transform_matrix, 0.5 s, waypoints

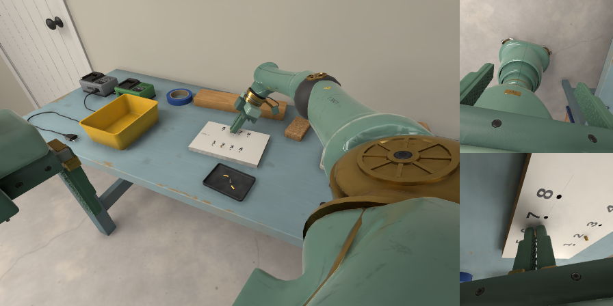R 502 -625 31, 36 35 -87, -71 71 0, 4. L 346 -45 306, 0 0 -100, 0 -100 0, 110. Camera 128 -69 524, 43 -60 -67, -82 -58 0
right matrix: -0.613 -0.706 0.356 0.502 -0.612 0.709 0.351 -0.625 -0.500 -0.002 -0.866 0.031; gripper: 0.004
left matrix: 1.000 0.001 -0.002 0.346 0.001 -1.000 0.001 -0.045 -0.002 -0.001 -1.000 0.306; gripper: 0.110

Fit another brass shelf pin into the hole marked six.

right matrix: -0.670 -0.706 0.229 0.503 -0.668 0.708 0.229 -0.624 -0.324 0.001 -0.946 0.031; gripper: 0.020
left matrix: 1.000 0.002 -0.001 0.346 0.002 -1.000 0.001 -0.045 -0.001 -0.001 -1.000 0.306
